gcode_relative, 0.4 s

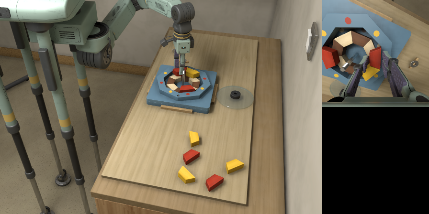R 565 66 945, 0 0 -100, -26 97 0, 36. Base. Camera 616 -1156 1771, -8 76 -65, 99 11 0

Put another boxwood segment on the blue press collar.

G91 G1 X4.6 Y-42.9 Z63.4 A0.2 B0.0 C-5.1 S44.7
